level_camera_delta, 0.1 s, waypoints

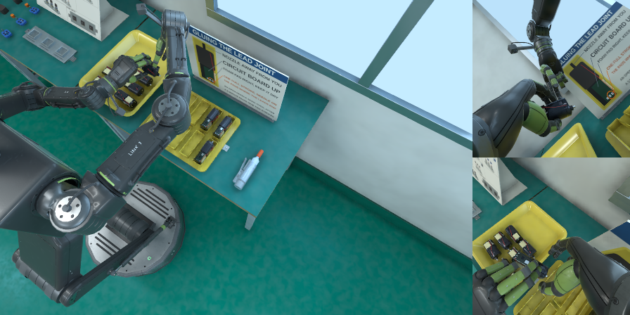R -278 809 690, -51 79 -33, 13 45 88, 62, tips 15 8 124, 23 86 125, 7 85 126, -10 40 66, -21 39 59. L -323 829 674, 47 59 66, -51 79 -34, 36, tips 15 -19 124, 23 -71 125, 6 -71 125, -10 -43 56, -22 -42 51. Base. Camera 1797, 0 93 36, 100 0 0

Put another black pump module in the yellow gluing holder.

R495505495501499500484t500512500i500488500m500488500l500500500 L501500500498500500486t502478495i500511498m500510497r500500500l501501500 B500500500
